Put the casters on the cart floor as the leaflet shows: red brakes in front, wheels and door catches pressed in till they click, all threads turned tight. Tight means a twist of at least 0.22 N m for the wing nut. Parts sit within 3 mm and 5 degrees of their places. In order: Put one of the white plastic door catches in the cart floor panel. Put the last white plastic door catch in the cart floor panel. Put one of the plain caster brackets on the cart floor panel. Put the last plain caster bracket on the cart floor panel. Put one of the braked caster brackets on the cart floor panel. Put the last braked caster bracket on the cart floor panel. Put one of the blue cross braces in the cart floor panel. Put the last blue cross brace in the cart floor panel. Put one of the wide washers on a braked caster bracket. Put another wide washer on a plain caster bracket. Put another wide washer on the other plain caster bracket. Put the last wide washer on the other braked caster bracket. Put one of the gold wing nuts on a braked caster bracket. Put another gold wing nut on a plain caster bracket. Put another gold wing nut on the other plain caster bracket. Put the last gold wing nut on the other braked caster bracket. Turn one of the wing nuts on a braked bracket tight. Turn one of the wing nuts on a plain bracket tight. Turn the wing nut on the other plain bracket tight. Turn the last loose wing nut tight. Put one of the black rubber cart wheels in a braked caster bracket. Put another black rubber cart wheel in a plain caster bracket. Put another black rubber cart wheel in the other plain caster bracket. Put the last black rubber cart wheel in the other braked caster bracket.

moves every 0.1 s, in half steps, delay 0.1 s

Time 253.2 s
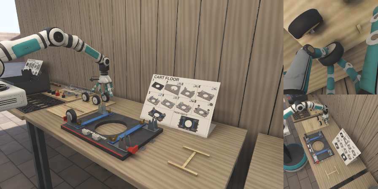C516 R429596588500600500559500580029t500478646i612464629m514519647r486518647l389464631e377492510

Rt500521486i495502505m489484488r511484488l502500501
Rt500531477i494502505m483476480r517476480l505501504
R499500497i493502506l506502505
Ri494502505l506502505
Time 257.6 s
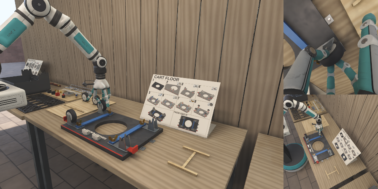C516 R436591525500600500560500580020t500481645i600467640m510515645r490515645l411471645e378459479

R499526497m485478483r516478483
R499528497
hold
Rt500528480
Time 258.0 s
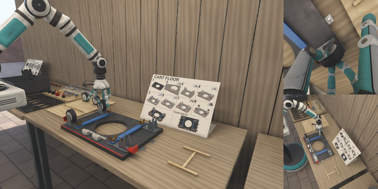C516 R436591525500600500560500580019t500483644i600467640m507516644r492516644l411471645e378460479

R498516499
R498506499
R498500499
R498496499
hold
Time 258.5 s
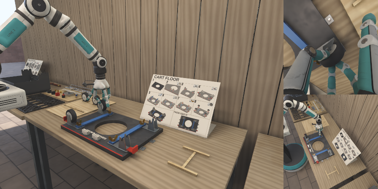C516 R436591525500600500560500580020t500483644i600467640m507517645r492516645l411471645e378459479

hold
R500496500t500522486m490482488r510481487
R500494500t500508496m497493496r504493496
Rt500500499m500501500r500501500
R498490499t500500499
R498476499t500500499m501500500r499501500
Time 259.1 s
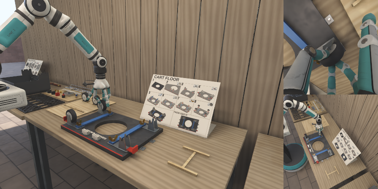C516 R436590525500600500560500580022t500481645i600467640m507517645r492517646l411471645e377459479

R494464504t500500499m501500499
R473470534t500498500m502502500r498502500
R447482571t500492501i505498496m506506500r494506500l490497495
R430494592t500492502i509497493m508506502r493506501l484495491
